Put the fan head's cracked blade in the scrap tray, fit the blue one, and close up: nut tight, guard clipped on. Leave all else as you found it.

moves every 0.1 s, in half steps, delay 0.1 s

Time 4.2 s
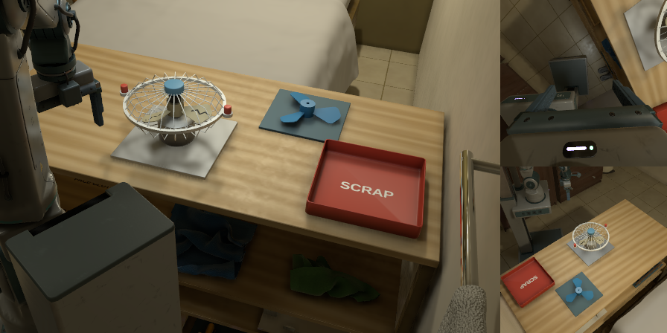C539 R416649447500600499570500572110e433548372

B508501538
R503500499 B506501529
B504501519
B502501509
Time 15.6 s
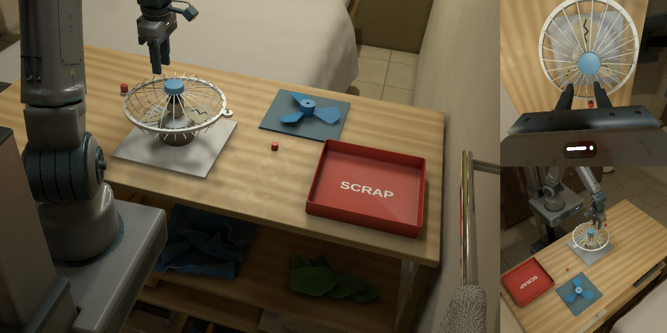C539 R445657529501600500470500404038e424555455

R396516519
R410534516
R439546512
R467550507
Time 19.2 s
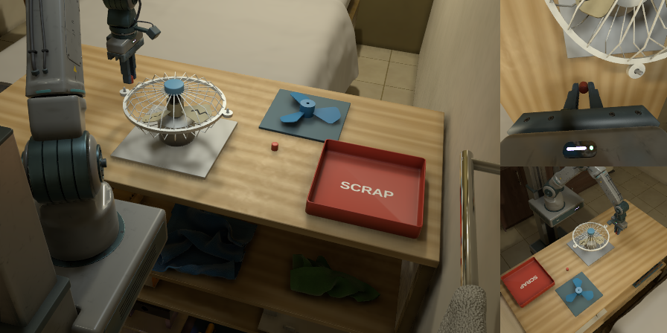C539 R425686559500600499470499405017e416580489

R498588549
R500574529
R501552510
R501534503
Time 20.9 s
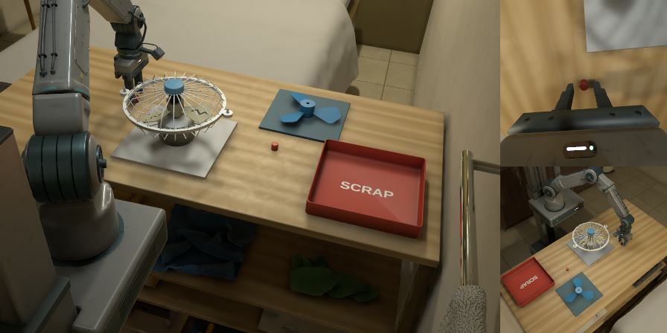C539 R425698568500600500470500405038e416588495

R515390481
R525394466
R536404450
R546416439498500499528
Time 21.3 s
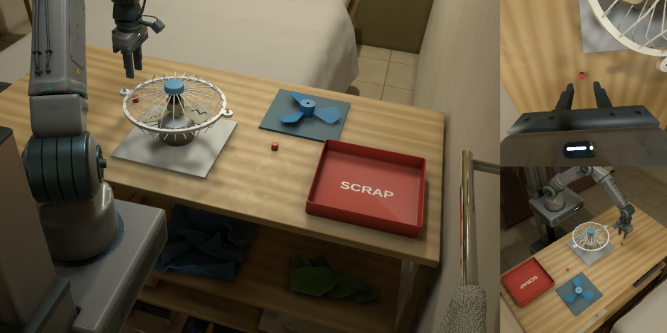C539 R428677564500600501470500405038e418575485

R553430427
R557440423
R561450416
R562456414
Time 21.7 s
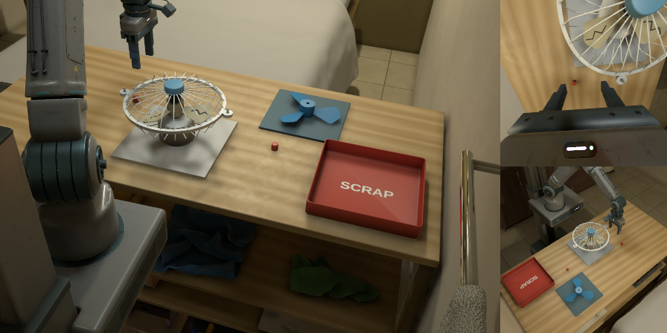C539 R439663549500600500470500405066e422564471

R565462411
R563464413
R563472417
R556482427
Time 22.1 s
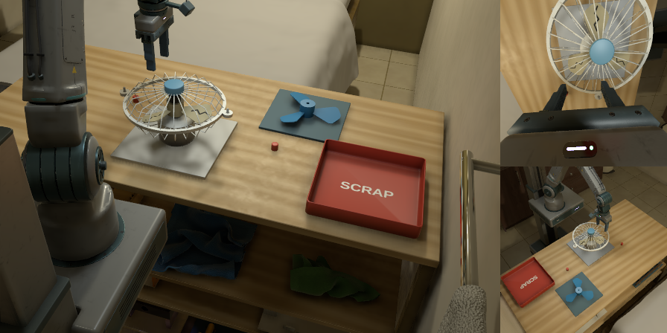C539 R452656532500600500470500405066e427556456

R540504447
R524520468
R509520487
hold
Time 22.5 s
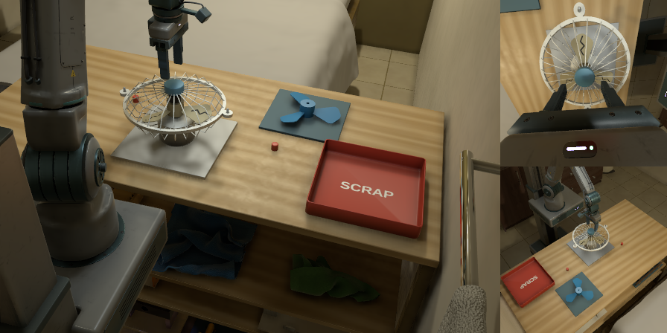C539 R459657522500600500470500405066e429554452

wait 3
R500500500
hold
hold
R500518500
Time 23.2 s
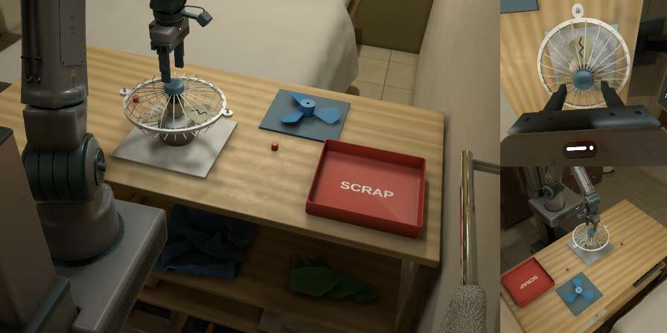C539 R459657522500600500470500405066e429554452

R500536500
R502548501
R502542501
R503526499
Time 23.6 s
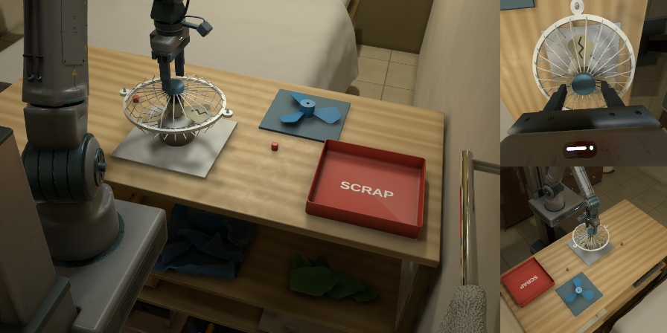C539 R459665523500600500470500405066e429556457

hold
hold
R500498500500500500460
R500500500500500500460
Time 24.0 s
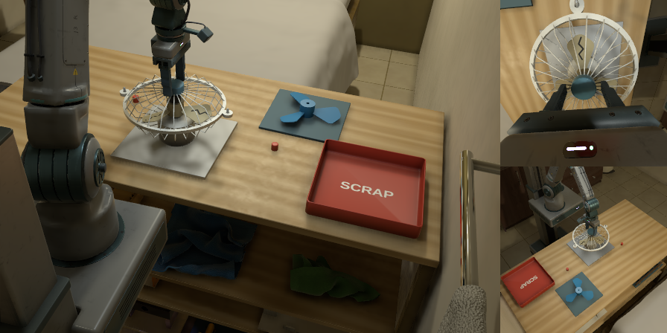C539 R459666522500600500470500405064e429556457

R500500500500500500460
R500500500500500500490
R500500500500500500490
R500500500500500500490
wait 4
R500480500
R498460499
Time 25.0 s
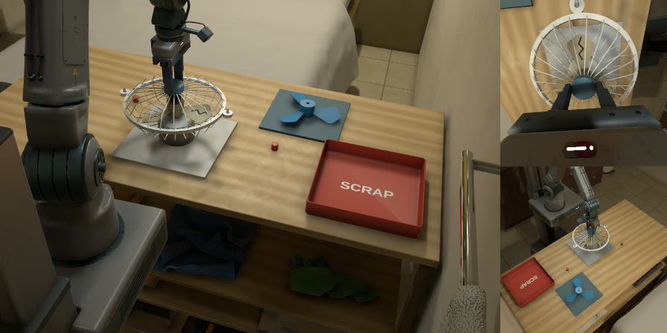C539 R459665522500600499470499405047e429556457

R494440501
R486434503
R458440508
R428456514
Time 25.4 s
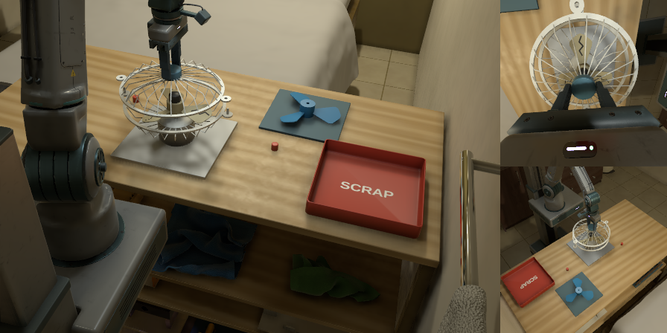C539 R456653523500600500470500405047e428554450

R403474519500500500500
R391490523
R385498524
R383500523
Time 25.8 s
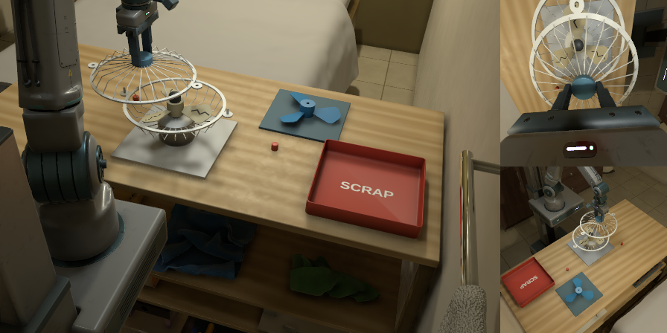C539 R435650527500600500470500405047e423553449

R383500523
R386502522
R386506522502500501500
R386512522
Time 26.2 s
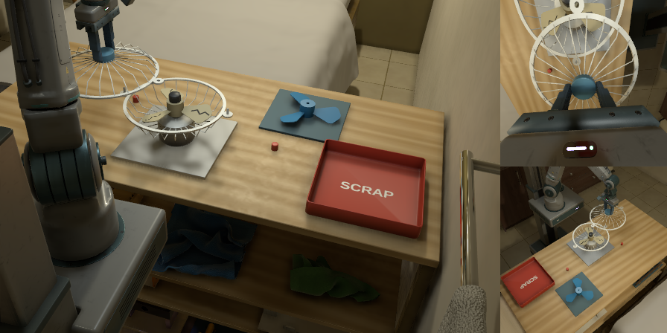C539 R412651531500600500470500405047e417555452

R389524522
R395536521
R413554519
R438572514
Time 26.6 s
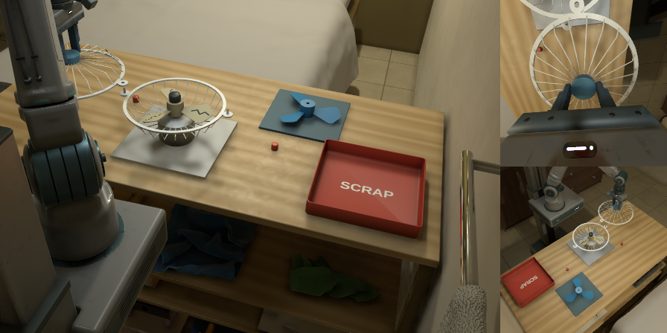C539 R392658535501600500470500405047e409559459

R468592508
R489604502
R500612500
R501610498
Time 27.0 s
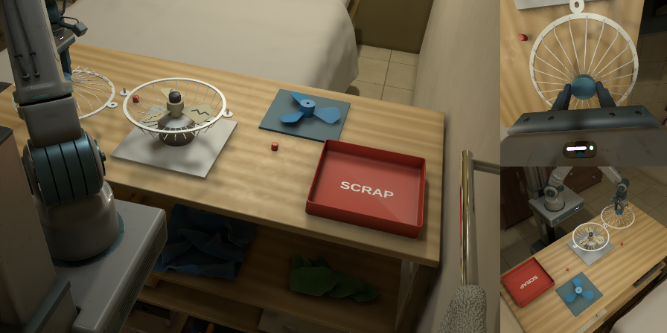C539 R387678536500600500470500405047e403565468

R500594500
R500572500
R502548501
R503532499
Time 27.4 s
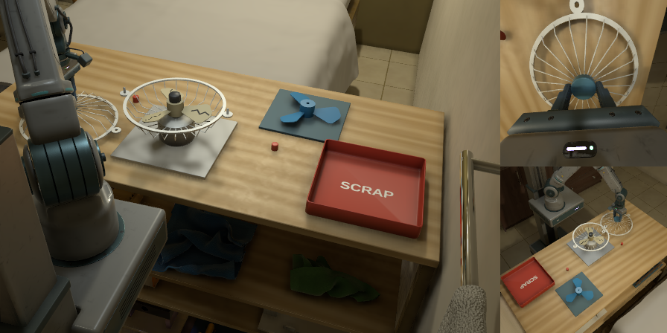C539 R387694536500600500470500405047e400572476

hold
R501504498
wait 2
R500506500500500500519
hold
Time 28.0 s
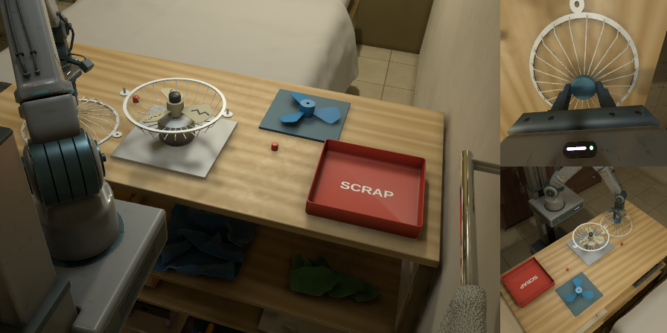C539 R387695536500600500470500405047e400573477

R500504500
hold
hold
hold
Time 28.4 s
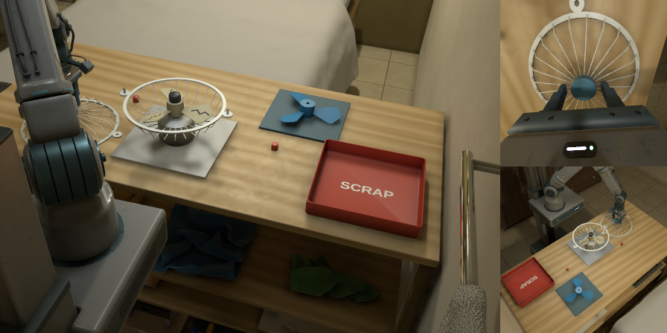C539 R387696536500600500470500405066e400573477

R501472498500502500500
R504442498500506500500
R521418495500516500500
R542416492500526500500
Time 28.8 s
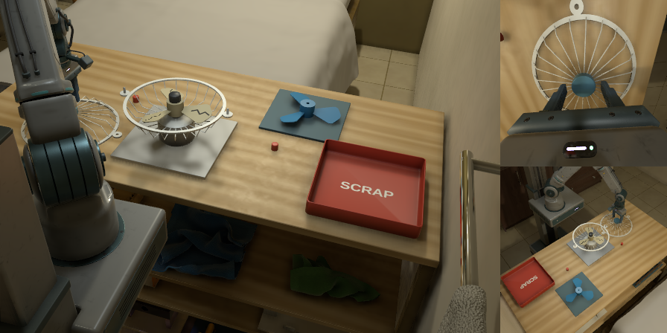C539 R388689536500600500467500405066e402568472

R568424488500532500500
R587436481500536500480
R601452479500536500500
R607462478500536500500
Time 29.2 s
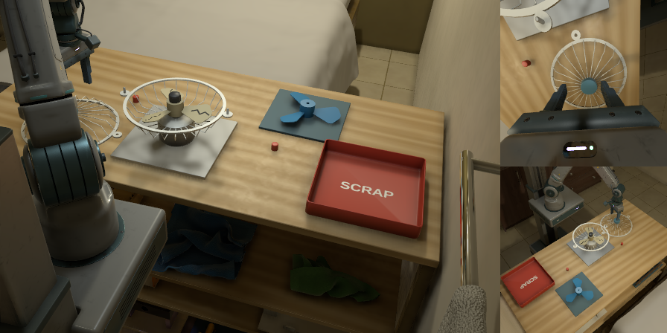C539 R402674533500600501447501415046e409561463

R611470478500536500500
R611474478498536499500
R612478476497536501500
R611478478500536500500
